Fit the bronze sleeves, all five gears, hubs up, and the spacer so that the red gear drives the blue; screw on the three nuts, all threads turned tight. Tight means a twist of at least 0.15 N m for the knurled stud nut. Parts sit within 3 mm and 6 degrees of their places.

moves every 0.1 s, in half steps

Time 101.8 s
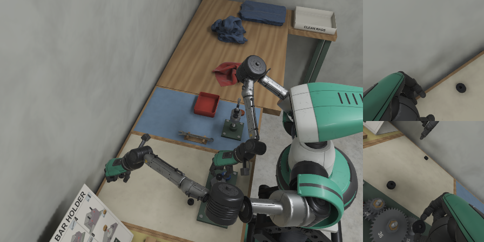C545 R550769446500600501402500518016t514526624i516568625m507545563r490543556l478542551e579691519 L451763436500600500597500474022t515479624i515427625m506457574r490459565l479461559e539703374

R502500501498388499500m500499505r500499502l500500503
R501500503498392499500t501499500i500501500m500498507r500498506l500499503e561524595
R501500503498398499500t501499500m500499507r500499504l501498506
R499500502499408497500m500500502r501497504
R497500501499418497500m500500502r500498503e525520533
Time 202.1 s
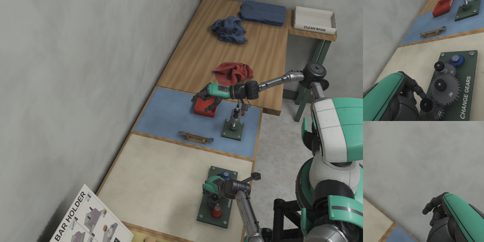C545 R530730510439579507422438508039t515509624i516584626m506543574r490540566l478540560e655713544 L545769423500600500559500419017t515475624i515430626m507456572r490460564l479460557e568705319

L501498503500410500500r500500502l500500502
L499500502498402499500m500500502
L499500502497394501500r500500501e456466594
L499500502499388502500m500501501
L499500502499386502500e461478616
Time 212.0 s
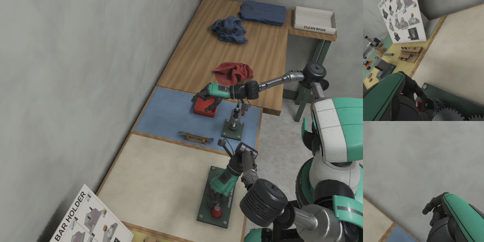C545 R530730510439579506422438508039t515509624i516584626m506543574r490540566l478540560e655713544 L544770423500600500584500554010t516470624i515435625m506457568r490460560l479461555e561684361

L502500501500612500500t499486496i502515496m500500497r500499497l500499498e516498400
L502500501500612500500t500485495i503516495m500500497l500499498
L503500499500610500500m500499498l500499498e524526386
L502500501500608500500i503517495m500499498r500499499e522552383
L502500501500606500500m500499499l500499499
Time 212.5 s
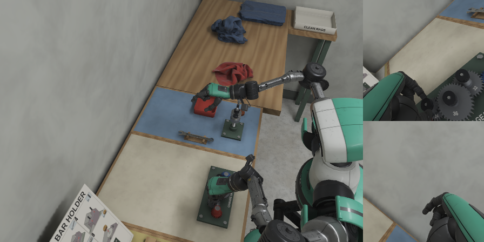C545 R530730510439579506422438508039t515509624i516584626m506543574r490540566l478540560e655713544 L545770423500600499590499456009t515469623i516434625m507456564r490459557l478459552e566689332

L500500500501596498500
L500500500503584499500r499498499
L500500500502576501500
L500498500500574500500e495552476
L499498502500576500500t501491498i501512497m500499499e483570488
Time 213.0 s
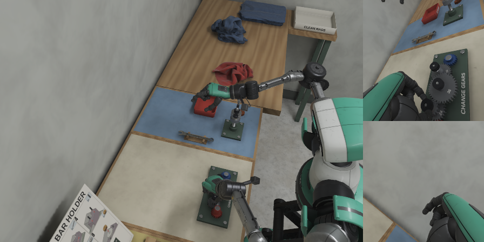C545 R530730510439579506422438508039t515509624i516584626m506543574r490540566l478540560e655713544 L544770423500600499532499405010t515470624i515435625m507455563r490457556l478458551e569701320

Re499504502 L500500500500578500500t501495499i501507498e478574499
L500500500500588500500m500499500e470570517
L498500499500600500500t500492498i501508498m500500501
L500500500500610500500t500490497i502511497
L500500500500612500500t500489497i502513496
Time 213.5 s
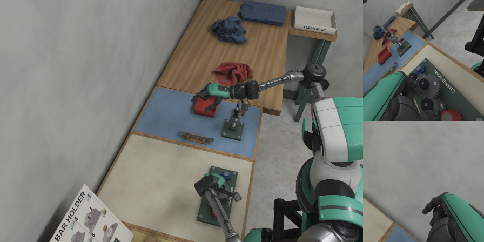C545 R530730510439579507422438508039t515509624i516584626m506543574r490540566l478540560e655713544 L544770423500600499449499414011t516470624i515434625m507455563r490457556l478458551e560716327

L500500500500612500500t499491498i502511497
L500500500500614500500t499493499i501509498m500500499e462502595
L500500500499614502500t499491498i502511497e470490598
L500498500499612502500t500489497i502513497e477486595
L500498500497582501500t500487496i503514496
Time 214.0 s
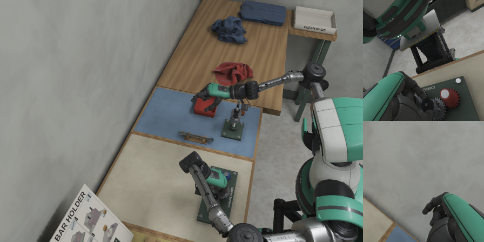C545 R530730510439579507422438508039t515509624i516584626m506543574r490540566l478540560e655713544 L544770423500600501400500502011t516470624i515435625m507455562r490457556l478458551e551717352

L500498500497538501500t500485495i503516495
hold
Lt499490497i501512496
Lt499495499i500507498
Lm500500501
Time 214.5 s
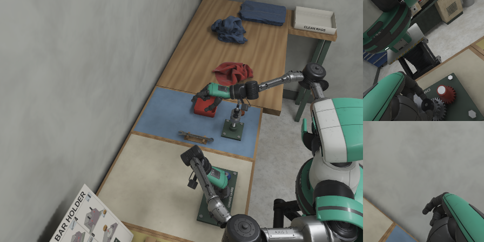C545 R530730510439579507422438508039t515509624i516584626m506543574r490540566l478540560e655714544 L544769423500600500402500518011t515471624i515435625m507455562r490457556l478458551e550716356

Lt500496499i501505499
L499500497500496500500t500498500i500502500m500501500
L499498497500484500500t500500499i501500500m500500499
L498498499500452500500t500501500i500499500
L498500499500420500500t500502500i500499500e513498436
L499500497502404501500i500499499
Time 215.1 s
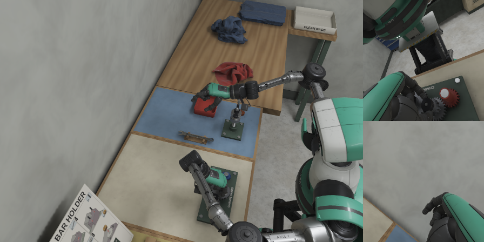C545 R530730510439579506422438508039t515509624i516584626m506543574r490540566l478540560e655714544 L544770423500600499401500485014t515472624i516432626m507455562r490457556l478458551e552717348

L501500498502398501500e529494410
L503500499503396499500
L501498498503394499500
L501500498500394500500t501501500e544486421
Re498500499 L503500499500398500500
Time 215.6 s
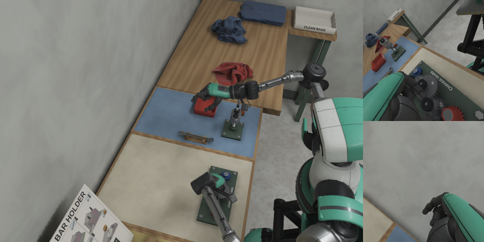C545 R530730510439579506422438508039t515509624i516584626m506543574r490540566l478540560e655714544 L544770423500600499456499410016t515473624i516431625m507455562r490457556l478458551e561714326

L504498502503404499500i500500501
L504494502504410502500
L504502500500414500500t500501500i500501500m500501504r500502502l500501502
L503500499501418498500i500501500m500501506r500501504l500501503
L502500501501416498500t500501500i499500500m500500507r501503505l501503504
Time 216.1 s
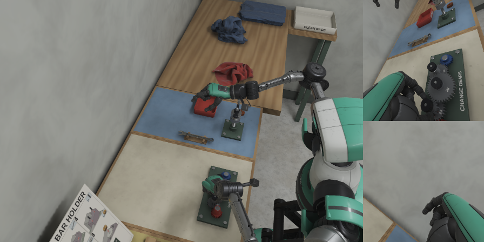C545 R530730510439579507422438508039t515509624i516584626m506543574r490540566l478540560e655713544 L544770423500600500537499407016t515474624i516432625m507456565r490459558l478459553e568708318

L502500501500410500500t500501500m500500506r500501506l501501505
L502500501499406502500m500501505
L499500502499400502500r500500502
L499498502500396500500r500500501l500500501e455474587
L499500502498396499500
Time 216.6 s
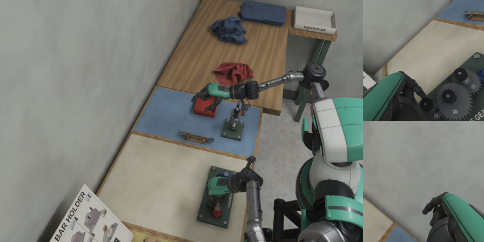C545 R530730510439579507422438508039t515509624i516584626m506543574r490540566l478540560e655713544 L545770423500600500592500461017t515475624i515430626m507457572r490460564l478460558e560704331

L499500502498402499500r500500501e463484604
L502500501497438501500m500500501r500500501l501500501
L501498498497476501500r500500501
Lm499499501r500500501
L501500498m499499501r500500501l500500501
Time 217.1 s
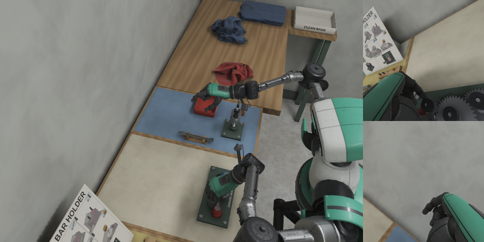C545 R530730510439579506422438508039t515509624i516584626m506543574r490540566l478540560e655714544 L545770423500600500599500517017t515475624i515431626m506457573r490460565l479461559e555701345

Lt500498500i500504500
Lt500496500i500506500m500500501
Lt500496500i500506500
Lt500496500i500501499
Lt500496500
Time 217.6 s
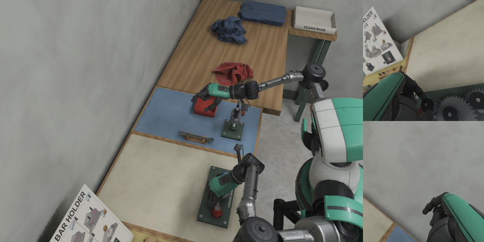C545 R530730510439579507422438508039t515509624i516584626m506543574r490540566l478540560e655714544 L544770423500600500599500517012t515471624i515433626m506457574r490460566l479461560e555701345

Lt500499500
Lt500493498i501513497m500500499r500500499l500500499
Lt501484495i503522494m500500497r500500497l500500497
L500500500500508500500t502477491i505529490l501500497
L501498498500542500500i505527490m500500497r500500497
L499498497501578498500t502477491m500500497r500500497l501499498e528512416
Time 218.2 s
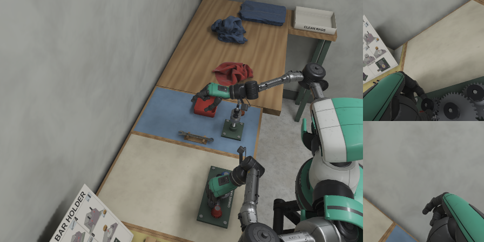C545 R530730510439579506422438508039t515509624i516584626m506543574r490540566l478540560e655714544 L544770423500600500600500496008t514469624i519435626m506456571r490460562l479461556e556702341

L499498497501598498500m500500497l501500498
L501498498500602500500t505477492m500500497r500500497l500500498e545520408
L502498501502600501500t507477491m500500497l500500498
L502498501502596501500i498526489m500500497r500499497l500500498
L501498498502592501500
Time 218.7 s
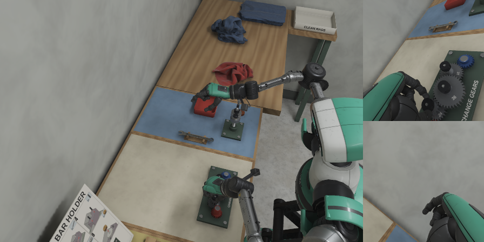C545 R530730510439579506422439508039t515509624i516584626m506543574r490540566l478540560e655713544 L544770423500600499558500418008t513469623i522436626m506456566r490460558l479460553e567708320

L500498500500586500500t509477491m500500497l500499498
L500498500501584498500m500499498r499499498
L502498501501584498500
L503498499500586500500
L503498497498592499500t507476491m500499499r500498499l500499499
